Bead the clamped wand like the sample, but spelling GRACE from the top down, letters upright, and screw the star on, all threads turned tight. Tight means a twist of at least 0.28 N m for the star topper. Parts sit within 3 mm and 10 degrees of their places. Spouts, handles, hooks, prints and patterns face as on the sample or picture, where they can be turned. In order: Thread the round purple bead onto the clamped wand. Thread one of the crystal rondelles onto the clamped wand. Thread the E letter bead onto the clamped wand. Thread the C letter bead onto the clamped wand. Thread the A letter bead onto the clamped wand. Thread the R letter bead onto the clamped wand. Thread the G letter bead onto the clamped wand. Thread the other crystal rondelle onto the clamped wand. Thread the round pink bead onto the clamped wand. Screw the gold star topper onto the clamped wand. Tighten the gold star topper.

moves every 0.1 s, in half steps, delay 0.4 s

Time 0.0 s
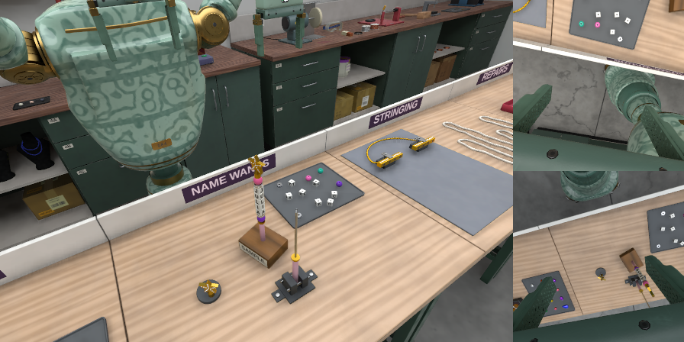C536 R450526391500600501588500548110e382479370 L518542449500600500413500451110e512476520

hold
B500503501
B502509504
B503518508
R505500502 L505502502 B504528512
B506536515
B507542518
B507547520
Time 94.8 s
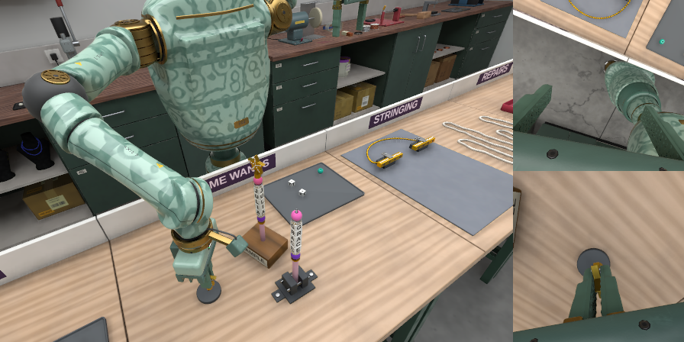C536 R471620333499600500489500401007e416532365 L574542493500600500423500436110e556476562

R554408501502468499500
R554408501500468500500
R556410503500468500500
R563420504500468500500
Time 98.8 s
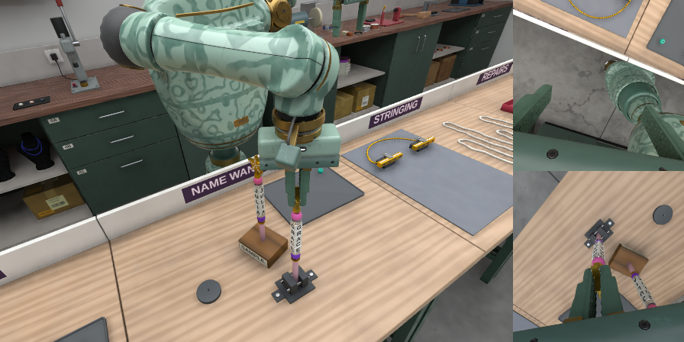C536 R515577336499600501403499524007e454516373 L574543493500600501423500436110e557476562

R501498502502548499500
R501496502502518499500
R501494502
hold
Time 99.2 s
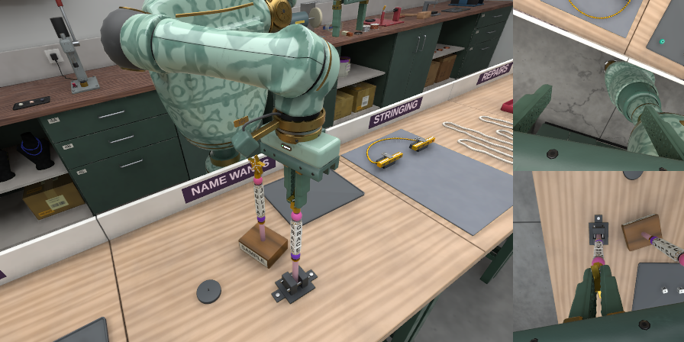C536 R515577337499600501443499582007e454516373 L574542493500600500423500436110e556476562

hold
R501496502500498500540
R500498500500492500540
R498500501502464499525
R498500501502432499500
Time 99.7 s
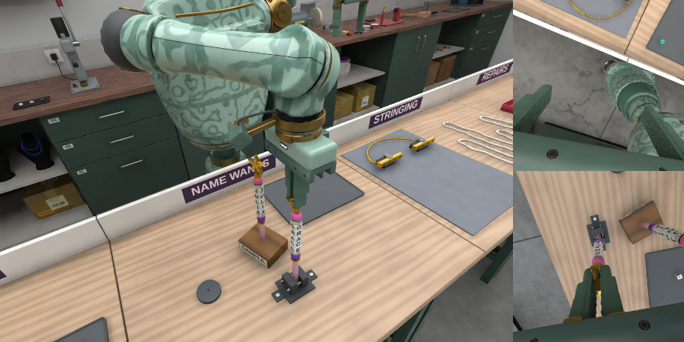C536 R515577337499600501450499587007e454516373 L574542493500600500423500436110e556476562

R498500501500408500500
R498498501500396500500
R500498500500392500500
R500498500499390498500
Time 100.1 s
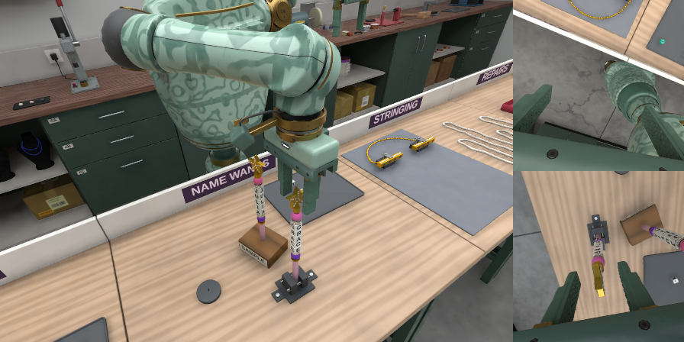C536 R515577337499600501429499570053e454516373 L574542493500600500423500436110e556476562

R500500500499392498500
R498500501500392500500
R499498503500390500500
R501498502500390500500
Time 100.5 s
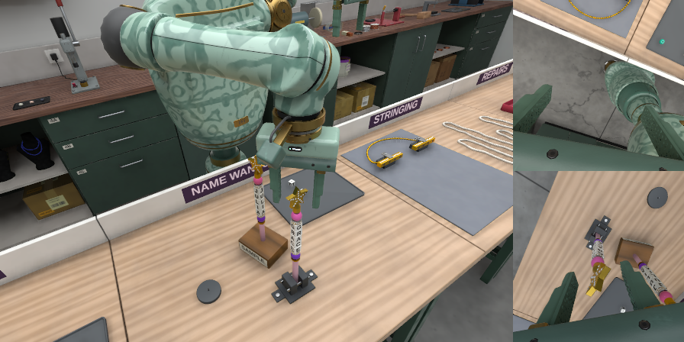C536 R515577337499600501400499496053e454515373 L574542493500600500423500436110e556476562

R500500500500390500500
R500500500500390500500
R500498500500392500500
R498498501500392500469
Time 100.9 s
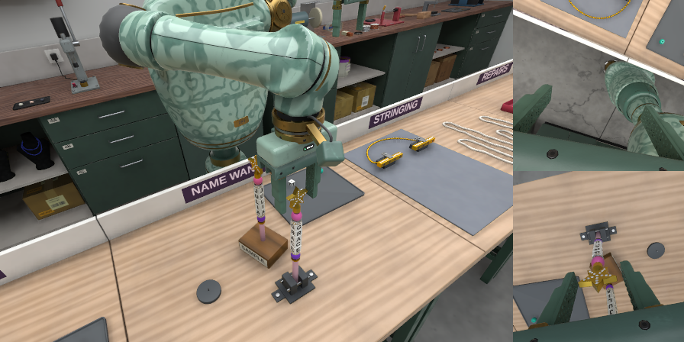C536 R515577337499600501428500431053e454515373 L574542493500600500423500436110e556476562

R498498501500402500500
R500500500500418500500
R500500500500450500500
hold
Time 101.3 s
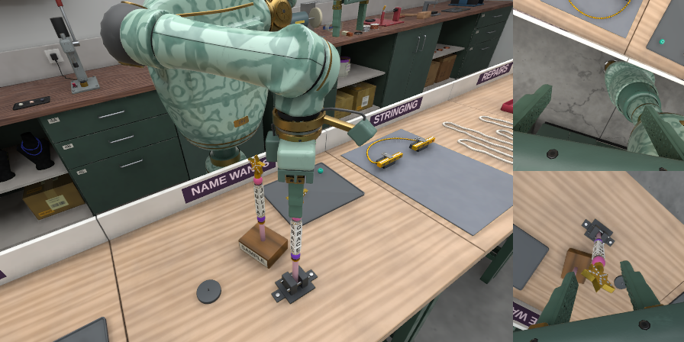C536 R515577337499600501502501400050e454514373 L574542493500600500423500436110e556476562

hold
hold
R500498500500536500485
R500498500500574500500
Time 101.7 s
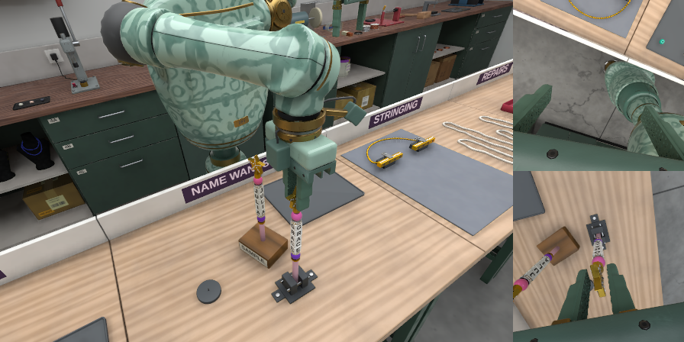C536 R515577337499600501550501414022e454514373 L574542493500600500423500436110e556476562

R500500500500594500500
R500500500500604500497
R500500500500608500500
R500500500500610500500
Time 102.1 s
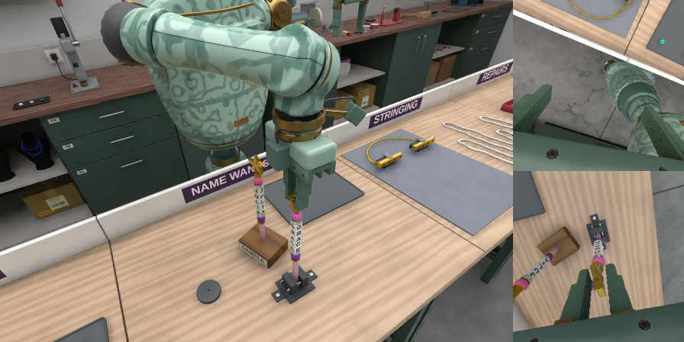C536 R515577337499600501533501406008e454514373 L574542493500600500423500436110e556476562

R500500500500610500500
R500500500500610500500
R500500500500610500500
R500500500500608500500
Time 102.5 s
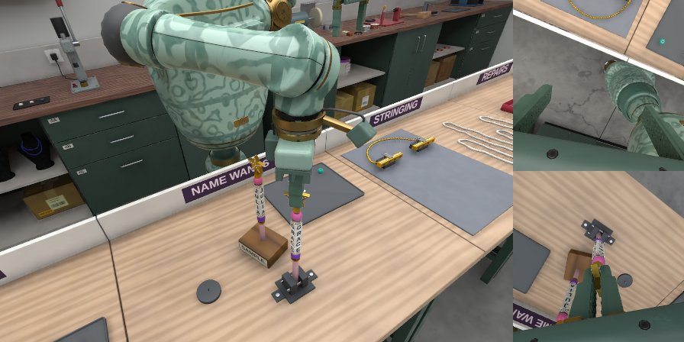C536 R515577337499600501457501410007e454515373 L574542493500600500423500436110e556476562

R500500500500610500500
R500500500500610500500
R498500501500610500500
R498500501500606500500
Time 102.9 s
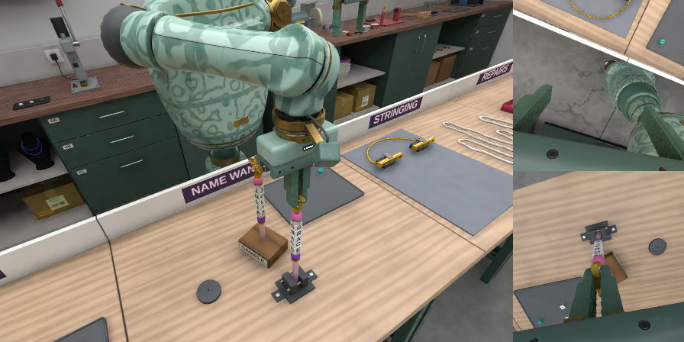C536 R515577337499600501404500472007e454515373 L574542493500600500423500436110e556476562

R498500501500598500500
R498500501500582500540
R498500501500548500540
R498498501500516500534
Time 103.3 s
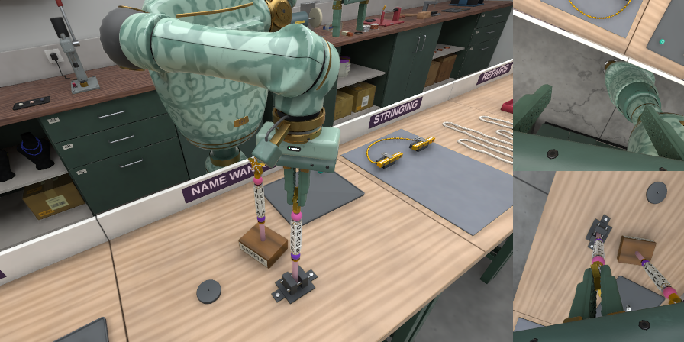C536 R515577337500600501415499552007e453516372 L574542493500600500423500436110e556476562

hold
R500498500500494500500
R500500500500464500500
R500500500500432500500
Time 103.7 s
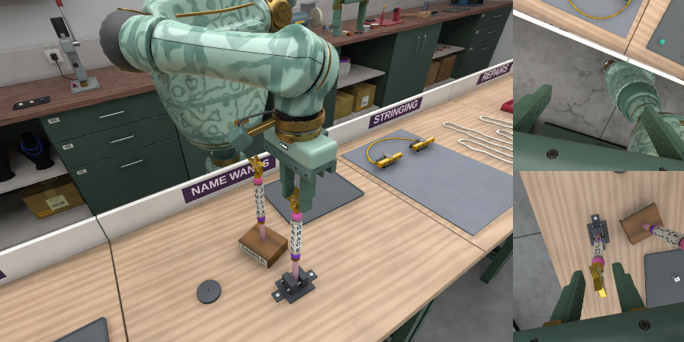C536 R515577337499600501450499586053e453517372 L574542493500600500423500436110e556476562

R500498500500408500500
R498498501500396500500
R499498503500392500500
R500498500500390500500
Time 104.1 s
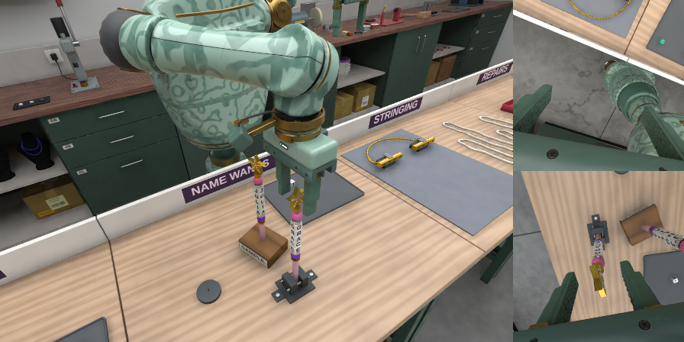C536 R515577337499600501434499575053e454516372 L574542493500600500423500436110e556476562

R500500500500392500500
R500500500500392500500
R500498500499390498500
R500498500499390498500
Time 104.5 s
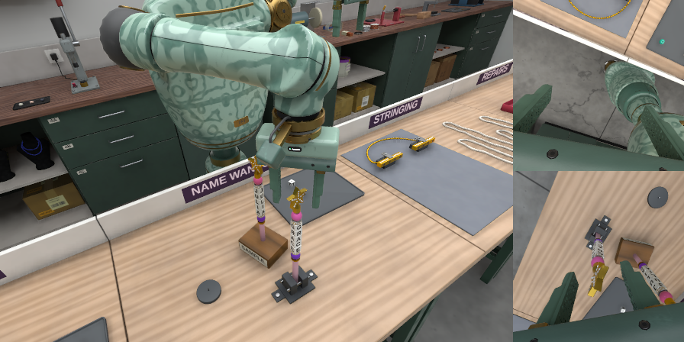C536 R515577337499600501400499507053e454516373 L574542493500600500423500436110e556476562

R498498501500390500500
R498500501500390500500
R500500500500390500500
R500500500500392500469
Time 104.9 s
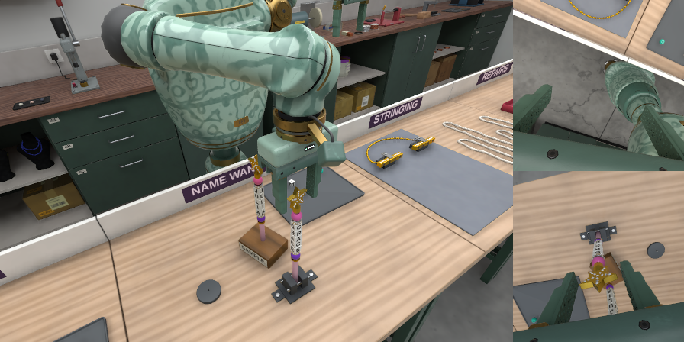C536 R515577337500600501428500431053e454515373 L574542493500600500423500436110e556476562

R499498503500402500500
R499498503500418500500
R500498500500450500500
hold
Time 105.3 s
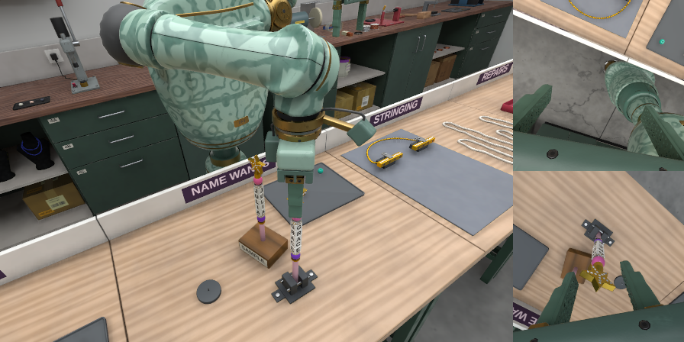C536 R515577337499600501503501400048e454515373 L574542493500600500423500436110e556476562

hold
R498500501
R498500501500506500485
R498500501500536500500
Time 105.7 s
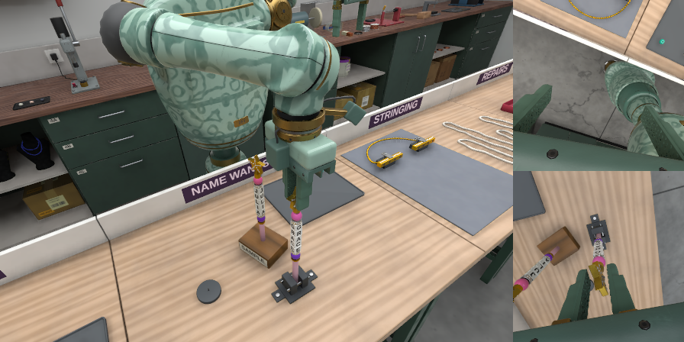C536 R515577337499600501550501414022e454514373 L574542493500600500423500436110e556476562

R500500500500570500500
R500500500500592500497
R500500500500604500500
R500500500500608500500
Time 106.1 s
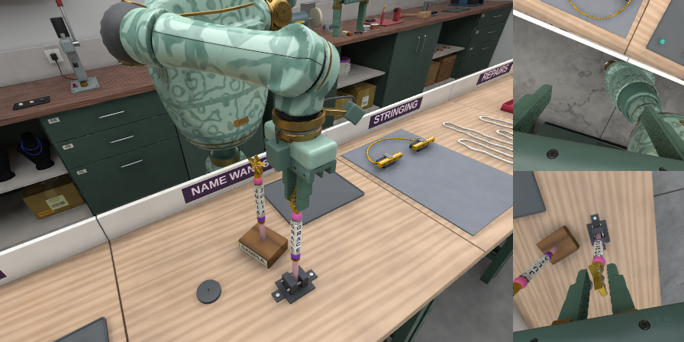C536 R515577337499600501546501411007e454514373 L574542493500600500423500436110e556476562

R500500500500608500500
R500500500500610500500
R500500500500610500500
R500500500500610500500
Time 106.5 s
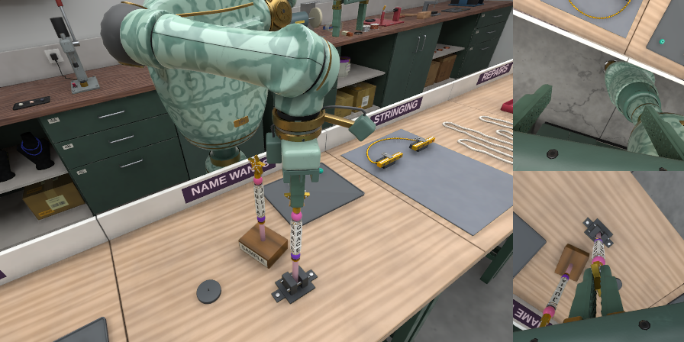C536 R515577337499600501476501403007e454515373 L574542493500600500423500436110e556476562

R500500500500608500500
R498500501500608500500
R498500501500610500500
R498500501500610500500
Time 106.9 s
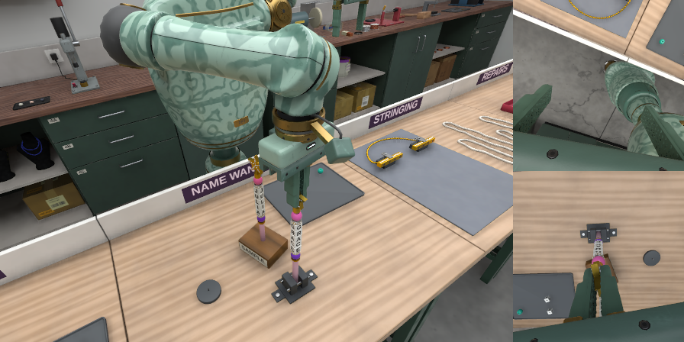C536 R515577337499600501412500453007e454515373 L574542493500600500423500436110e556476562

R498498501500608500500
R498498501500598500500
R498498501500584500540
R498498501500550500540
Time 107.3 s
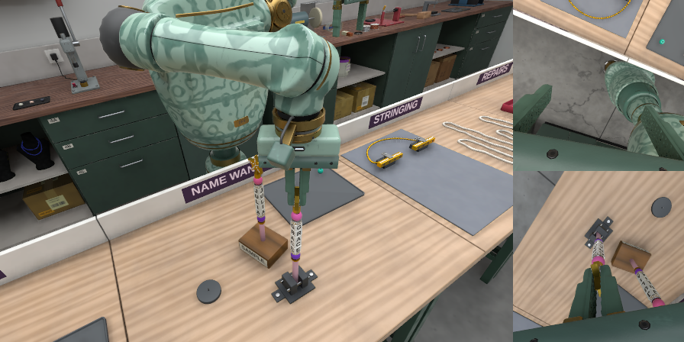C536 R515577337499600501406499533007e453516372 L574542493500600500423500436110e556476562

R498500501500516500534
hold
R500500500500494500500
R501498502500464500500
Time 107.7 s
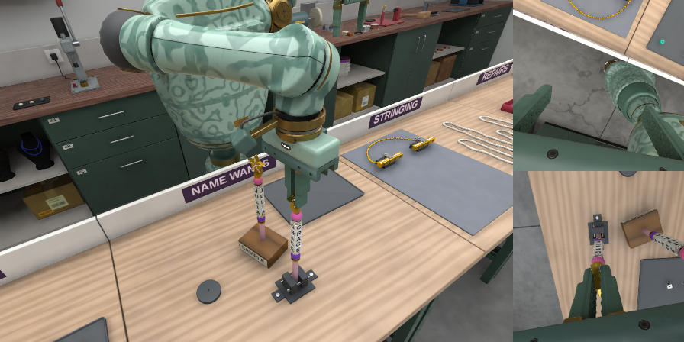C536 R515577337499600501447499585035e453517372 L574542493500600500423500436110e556476562

R501498502500430500500
R500498500500408500500
R498498501500396500500
R498500501500392500500
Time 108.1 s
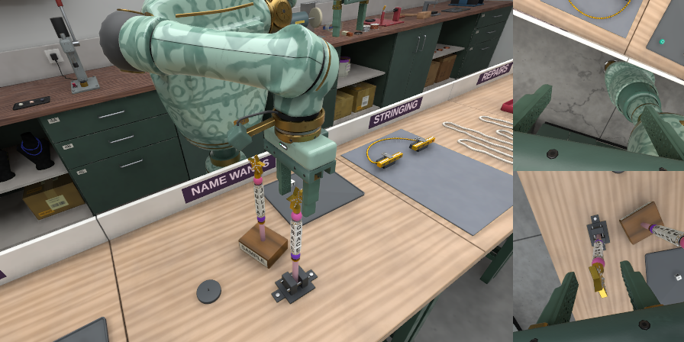C536 R515577336499600501445499584053e453517372 L574542493500600500423500436110e556476562

R500500500500392500500
R500498500500392500500
R500498500500390500500
R500498500500390500500
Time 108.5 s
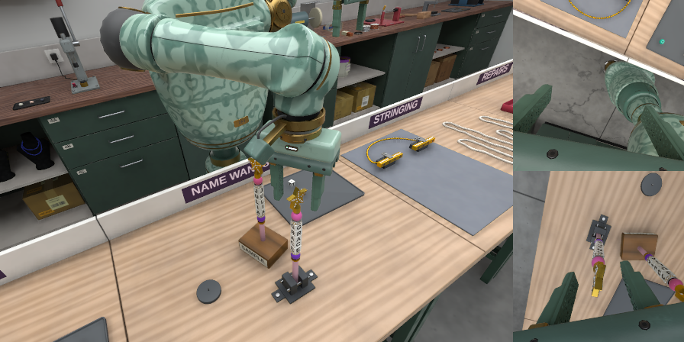C536 R515577337499600501404499527053e454516373 L574542493500600500423500436110e556476562

R500498500500390500500
R498498501499390498500
R498500501500392500500
R498500501500392500500
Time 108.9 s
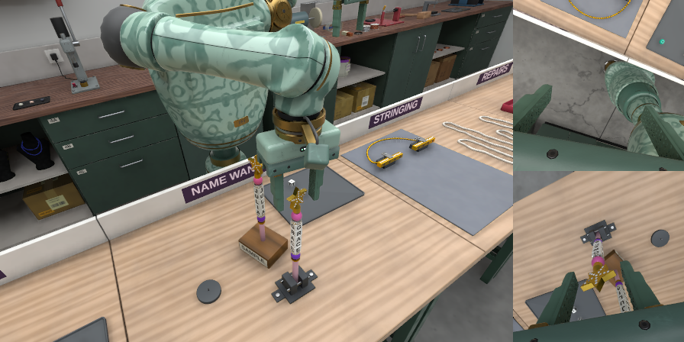C536 R515577337499600501415500447053e454515373 L574542493500600500423500436110e556476562

R500500500500392500469
R500498500500402500500
R500498500500418500500
R500500500500450500500
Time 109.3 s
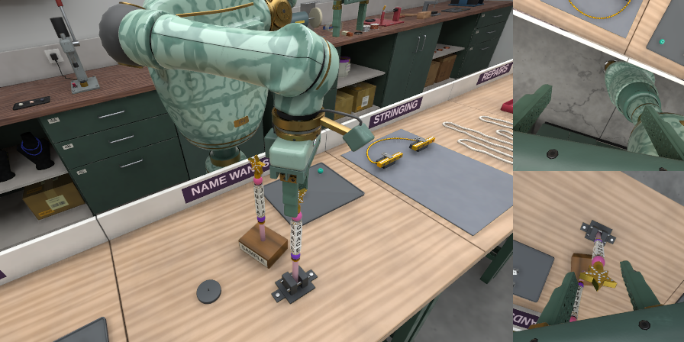C536 R515577337499600501482501402053e454515373 L574542493500600500423500436110e556476562

hold
hold
R499498503
hold
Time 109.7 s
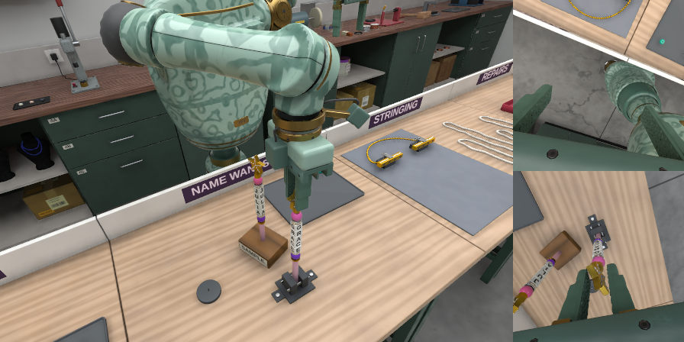C536 R515577336499600501549501413022e454514373 L574542493500600500423500436110e556476562

hold
hold
R500500500500534500485
R500500500500572500500
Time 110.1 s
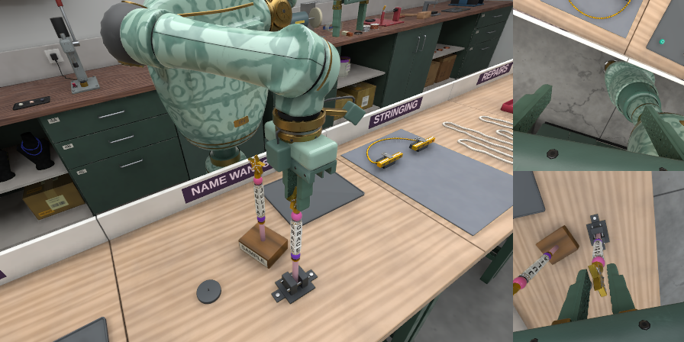C536 R515577337499600501550501413022e454514373 L574542493500600500423500436110e556476562

R498500501500594500497
R498500501500604500500
R498500501500608500500
R498500501500610500505
